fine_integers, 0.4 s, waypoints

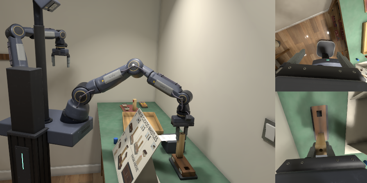R 37 -776 151, 0 -1 -100, -39 92 -1, 29. L 417 155 427, 0 0 -100, 0 -100 0, 110. Base. Camera -1098 -783 671, 95 21 -24, 23 -97 4
3721,-77617,15062,-6278,30743,-97,2925,41716,15527,42709,-31407,0,24,11000,0,0,0

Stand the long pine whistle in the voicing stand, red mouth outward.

3747,-77590,13199,-6280,30745,-109,1949,41730,15548,42703,-31415,0,20,11000,-9,0,1
